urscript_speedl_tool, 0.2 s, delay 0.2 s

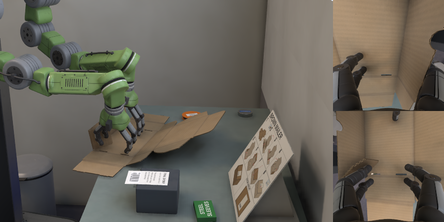R -163 697 1556, -3 92 39, 94 16 -32, 73, tips 18 -45 147, 18 44 146, -18 45 147, -18 -45 147. L -154 716 1734, -8 100 3, -95 -9 29, 112, tips 18 63 146, 18 -65 146, -18 -62 147, -18 65 147. Base. Camera 1519, 0 35 94, 100 0 0

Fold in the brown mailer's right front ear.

speedl(in_tool([-0.033, -0.024, -0.026, -0.09, 0.03, -0.04]), a=5) # right
rq_move(107) # right
set_thumb([0.000, 0.000, 0.000]) # right
set_index([0.000, 0.000, 0.000]) # right
set_middle([0.000, 0.000, 0.000]) # right
set_ring([0.000, 0.000, 0.000]) # right
speedl(in_tool([0.000, 0.000, 0.000, 0.00, 0.00, 0.00]), a=5) # left
rq_move(30) # left
set_thumb([0.000, 0.000, 0.000]) # left
set_index([0.000, 0.000, 0.000]) # left
set_middle([0.000, 0.000, 0.000]) # left
set_ring([0.000, -0.005, -0.001]) # left
set_base([0.000, 0.000, 0.00])
